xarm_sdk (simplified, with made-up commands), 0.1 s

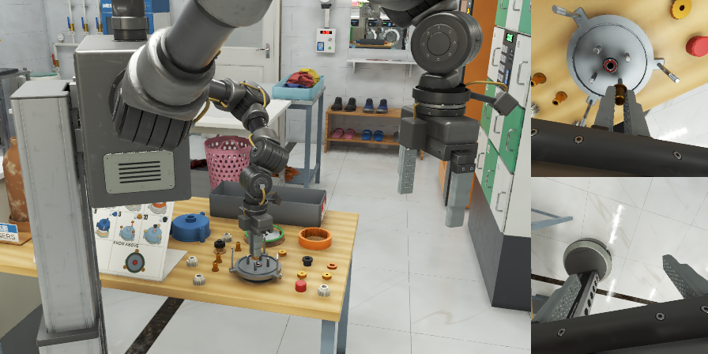R 416 -476 506, 0 0 -100, 0 -100 0, 110. L 350 218 90, -1 0 -100, 29 -96 0, 13. Base. Camera 30 -1045 765, 25 91 -33, 96 -26 1
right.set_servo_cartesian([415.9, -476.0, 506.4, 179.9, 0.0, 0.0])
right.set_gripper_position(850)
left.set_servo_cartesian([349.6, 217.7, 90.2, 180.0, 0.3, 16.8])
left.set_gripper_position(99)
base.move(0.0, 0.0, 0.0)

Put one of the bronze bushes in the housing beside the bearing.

right.set_servo_cartesian([415.7, -478.1, 505.3, 180.0, 0.0, 0.0])
left.set_servo_cartesian([349.4, 216.3, 86.1, 180.0, 0.2, 15.9])
left.set_gripper_position(3)
base.move(-0.1, 0.0, 0.0)
